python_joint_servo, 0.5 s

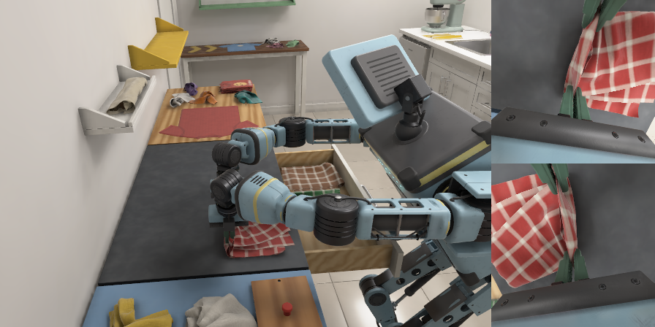R joints 122 17 -83 61 91 -88 -46, 654 -98 850, 2 16 -99, 100 0 2, 6. L joints 128 5 -96 49 -77 81 133, 659 18 848, 2 -17 -98, -100 2 -3, 3. Torso joints 304. Base. Camera 658 977 1600, -5 -88 -46, -100 8 -4
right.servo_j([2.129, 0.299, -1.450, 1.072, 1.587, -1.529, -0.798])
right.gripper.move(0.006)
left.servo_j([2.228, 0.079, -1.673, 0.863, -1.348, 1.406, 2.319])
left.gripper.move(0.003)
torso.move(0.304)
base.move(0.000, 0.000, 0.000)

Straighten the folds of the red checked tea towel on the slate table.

right.servo_j([2.110, 0.212, -1.450, 0.867, 1.583, -1.529, -0.910])
right.gripper.move(0.005)
left.servo_j([2.181, -0.056, -1.671, 0.553, -1.338, 1.443, 2.159])
left.gripper.move(0.000)
